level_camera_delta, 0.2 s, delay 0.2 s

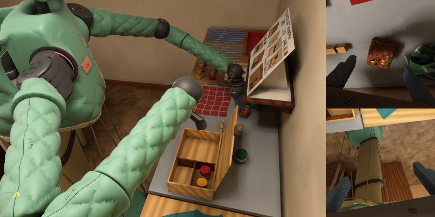R -66 631 591, -42 90 8, -16 1 -99, 110. L 370 1041 1207, 25 94 -22, 65 1 76, 83. Base. Camera 1129, -6 65 76, 100 10 0

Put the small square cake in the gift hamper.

R499500500 L503513496500503499497 B500500500
